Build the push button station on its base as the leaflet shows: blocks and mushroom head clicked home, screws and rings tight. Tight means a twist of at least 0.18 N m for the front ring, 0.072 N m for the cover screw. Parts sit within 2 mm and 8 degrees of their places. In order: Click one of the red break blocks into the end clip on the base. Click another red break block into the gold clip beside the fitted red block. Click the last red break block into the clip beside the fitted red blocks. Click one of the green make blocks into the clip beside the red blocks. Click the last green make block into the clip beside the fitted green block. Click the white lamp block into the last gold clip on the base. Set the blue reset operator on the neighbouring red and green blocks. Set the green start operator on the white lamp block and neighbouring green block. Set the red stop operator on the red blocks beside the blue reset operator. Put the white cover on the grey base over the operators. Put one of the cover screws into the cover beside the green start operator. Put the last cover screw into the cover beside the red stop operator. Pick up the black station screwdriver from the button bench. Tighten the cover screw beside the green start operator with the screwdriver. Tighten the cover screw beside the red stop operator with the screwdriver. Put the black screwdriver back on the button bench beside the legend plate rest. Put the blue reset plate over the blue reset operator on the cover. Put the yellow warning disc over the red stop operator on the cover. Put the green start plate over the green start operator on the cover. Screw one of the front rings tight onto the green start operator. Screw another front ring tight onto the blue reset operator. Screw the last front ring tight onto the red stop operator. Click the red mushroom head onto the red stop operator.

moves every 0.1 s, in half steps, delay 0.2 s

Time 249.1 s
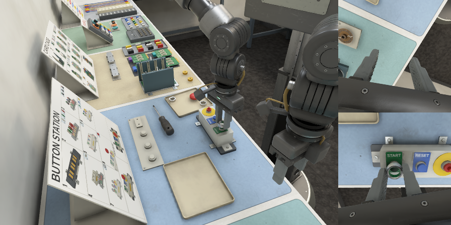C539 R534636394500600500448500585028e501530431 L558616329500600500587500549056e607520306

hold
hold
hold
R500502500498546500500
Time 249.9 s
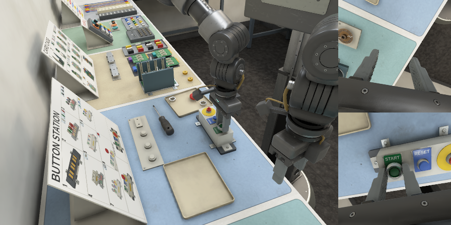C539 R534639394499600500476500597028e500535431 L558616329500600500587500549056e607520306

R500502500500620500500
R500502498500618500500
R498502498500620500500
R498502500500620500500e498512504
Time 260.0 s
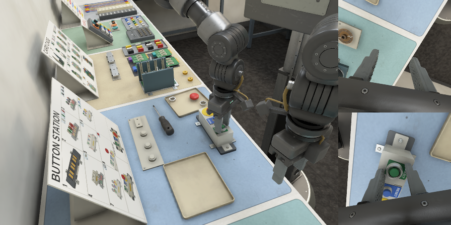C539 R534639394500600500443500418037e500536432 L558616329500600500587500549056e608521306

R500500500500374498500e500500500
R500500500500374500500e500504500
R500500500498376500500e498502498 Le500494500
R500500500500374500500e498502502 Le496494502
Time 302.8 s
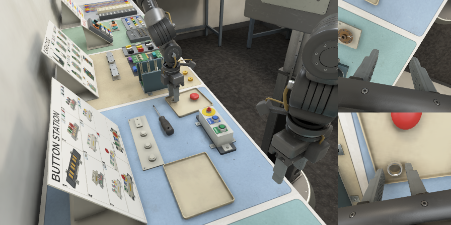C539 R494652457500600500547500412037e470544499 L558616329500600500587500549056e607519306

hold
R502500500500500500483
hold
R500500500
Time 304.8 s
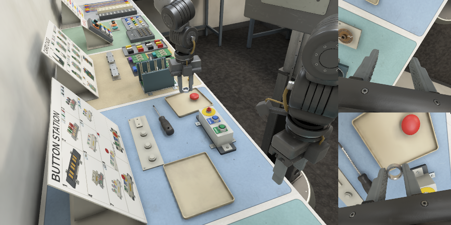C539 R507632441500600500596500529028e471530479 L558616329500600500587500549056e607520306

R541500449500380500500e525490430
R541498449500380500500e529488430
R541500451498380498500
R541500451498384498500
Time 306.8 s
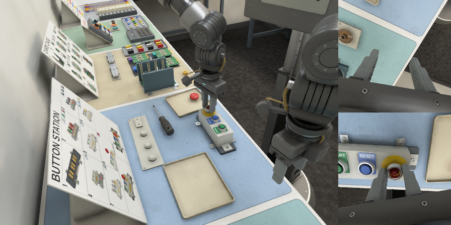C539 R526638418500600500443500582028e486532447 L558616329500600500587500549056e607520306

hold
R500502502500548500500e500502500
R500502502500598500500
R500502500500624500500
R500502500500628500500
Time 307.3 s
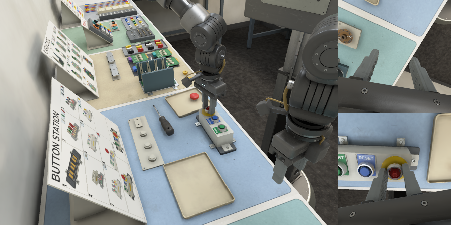C539 R526639418500600500452500588028e486533447 L558616329500600500587500549056e607520306

R500502500500628500500
R500502500500628500500
R500502500500628500500
R500502500500628500500e497516508
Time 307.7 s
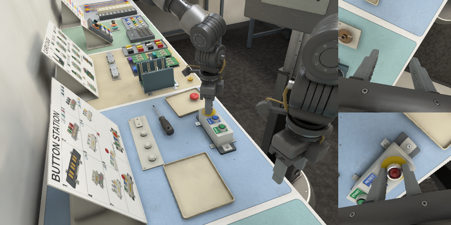C539 R526639418500600500537500593028e485538449 L558616329500600500587500549056e607520306

R500502500500628500500
R500502500500630500500
R500502498500628500500
R500502498500628500500e500514504
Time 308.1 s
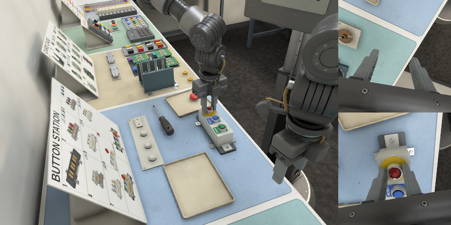C539 R526639418500600500596500529028e484541451 L558616329500600500587500549056e607520306

R500502498500628500500e502494496
R500502498500630500500
R498502498500628500500
R498502498500628500500e502500498
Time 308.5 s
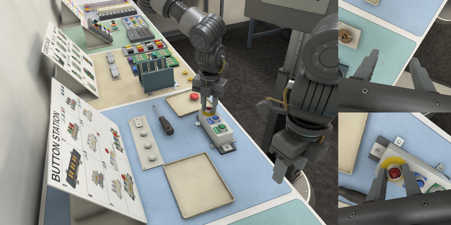C539 R526639418500600500583500444028e484543452 L558615329500600500587500549056e607520306

R498502500500628500500e502494496
R498502500500630502500
R498502500500628502500e500502500
R498502500500628500500e502492496
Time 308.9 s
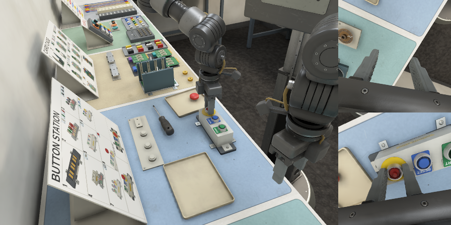C539 R526639418501600500519500402028e484543452 L558616329500600500587500549056e607520306

R498502500500628500500
R498502500500628500500e498512506
R498502502500628500500e502498498
R498502502500628500500e500494498
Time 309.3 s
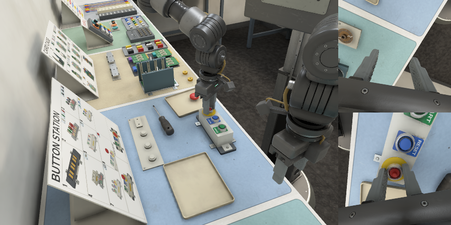C539 R526639418500600500427500432028e484544452 L558616329500600500587500549056e607520306

R498502502500628500500
R498502502500618500510
R498502502500578500509
R498502502500534500500
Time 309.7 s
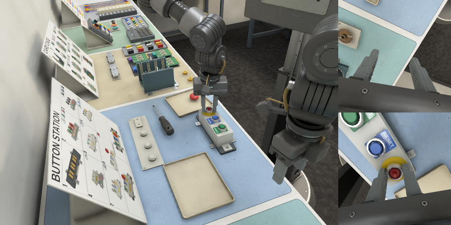C539 R526639418500600500401500515028e484544453 L558616329500600500587500549056e607520306

hold
R502500500500492500500e502494496
R502498498500450500500e501482492
R500496498500404500500
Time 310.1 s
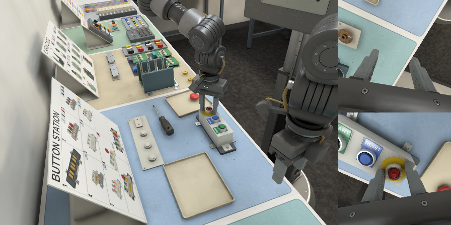C539 R526640418500600500412500548037e483547454 L558616329500600500587500549056e607520306

R500498500500378500500
R500500502500374500500
R500500502500374500500e503478490
R500498500500374500500
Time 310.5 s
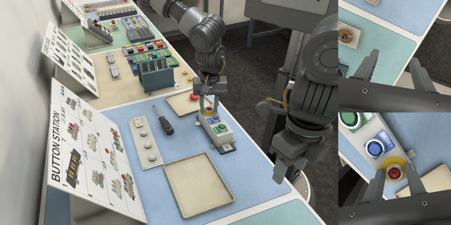C539 R526639418500600500400500495037e484543452 L558616329500600500587500549056e607520306

R500498500500374500500
R500500500500374500500e505482490
R500500500500374500500
R500500500500374500500
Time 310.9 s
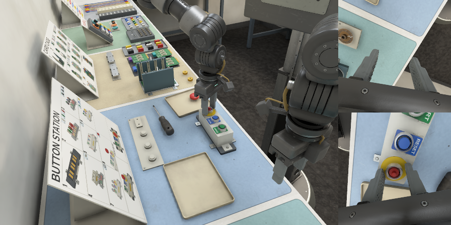C539 R526639418500600500442500419037e484539450 L558616329500600500587500549056e607520306

R500500500500374500500e507480487
R500500502500374500500
R500498500500376500500e507474487
R502500500500374500500
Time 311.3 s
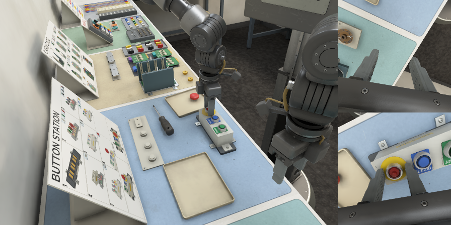C539 R526639418500600500527500404037e486535448 L558616329500600500587500549056e607520306

R500500500500372500500
R500498502500374500500e498496500
R500500502500374498500
R500500502500374498500
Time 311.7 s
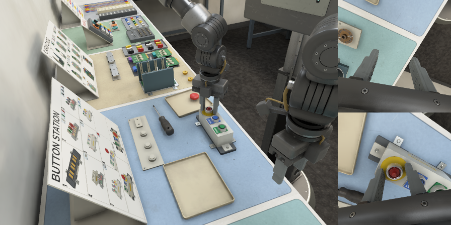C539 R526639418500600500592500460037e487531445 L558616329500600500587500549056e607520306

R498500500500374500500e498500500
R500500500500372500500
R502500500500372500500e500500498
R500500500500374500500e496504502
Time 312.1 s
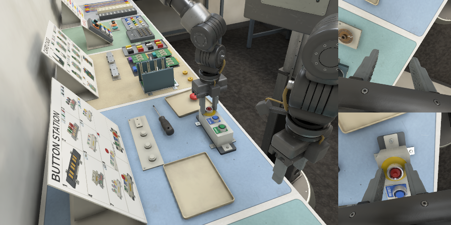C539 R526639418500600500589500546037e487530445 L558616329500600500587500549056e607520306

R500500500500374500500
R500500500500374500500
R500498500500374500500
R502500500500382500483
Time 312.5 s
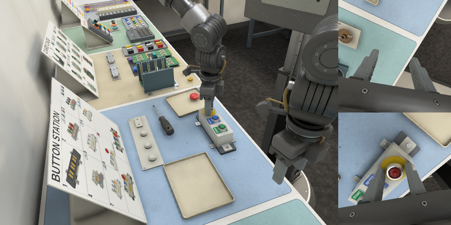C539 R526639418500600500520500598037e487531445 L558616329500600500587500549056e607520306

R500500502500422500500
R500500500500468500500
hold
hold
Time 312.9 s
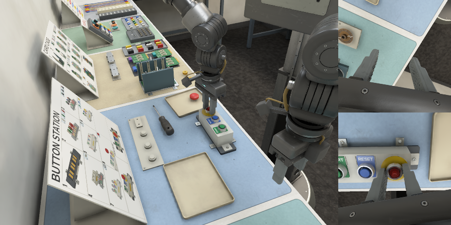C539 R526639418500600500446500584028e489528444 L558616329500600500587500549056e607520306

hold
R500500500500550500490
R500500500500600500500
R500500500500626500500
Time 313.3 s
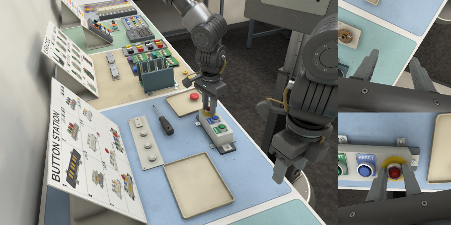C539 R526639418500600500446500584028e489528443 L558616329500600500587500549056e607520306

R500500500500624500500e489516513
R500500500500626500500
R500500500500626500500
R500500500500626500500
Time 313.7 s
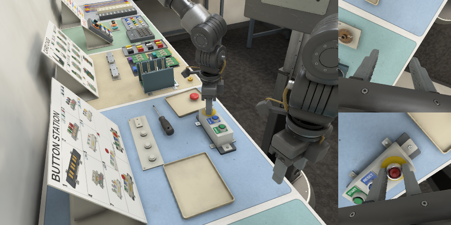C539 R526639418500600500518500598027e487532446 L558616329500600500587500549056e607520306

R500500500500626500500e493514511
R500500500500626502500
R500500500500626502500
R500500500500626502500
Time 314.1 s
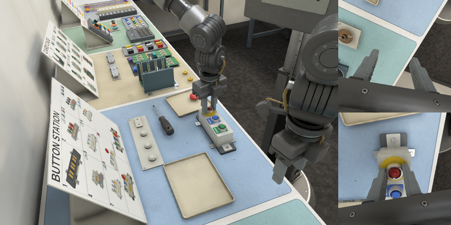C539 R526639418501600500593499538027e485536448 L558616329500600500587500549056e607520306

R498500500498626500500
R498500500500626500500
R498500500500626500500e497518510
R500500500500626502500
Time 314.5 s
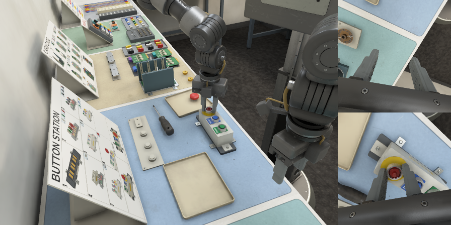C539 R526639418500600500587500452027e484540451 L558616329500600500587500549056e607520306

R500500500500626502500
R500500500500626500500e500506502
R498500500500626500500e502486494
R500500500500626500500
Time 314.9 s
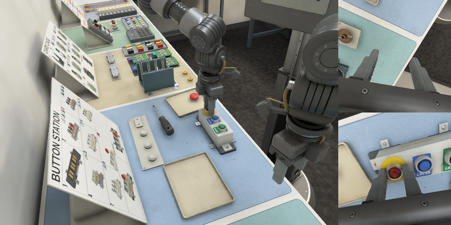C539 R526639418500600500517500401027e484545453 L558616329500600500587500549056e607520306

R500500500500626502500
R500500500500626500500e502494496
R498500500500626500500
R500500500500626500500
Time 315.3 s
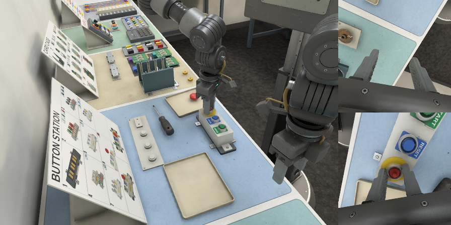C539 R526640418500600500434500425027e484545453 L558616329500600500587500549056e607520306

R500500500500626500500e498514506
R498500500500626500500e500492498
R498500500500618500510e500486496
R500500500500578500500
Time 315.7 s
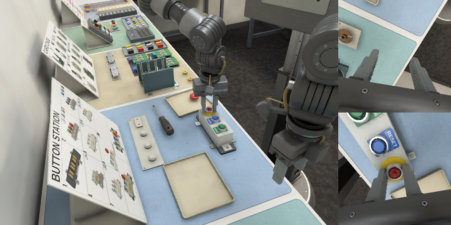C539 R526640418500600500400500504027e484546453 L558616329500600500587500549056e607520306

R500500500500532500500
R500500502
R500500502500492500500
R500500502500450500500
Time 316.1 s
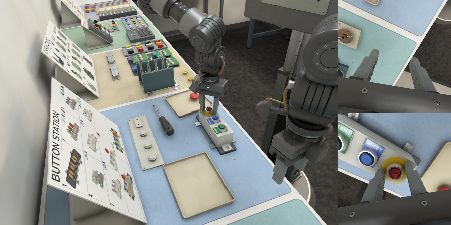C539 R526640418500600500412500547037e484544452 L558616329500600500587500549056e607520306

R500500500500404500500
R500500500500380500500e503480490
R500498500500374500500
R500498500500374500500
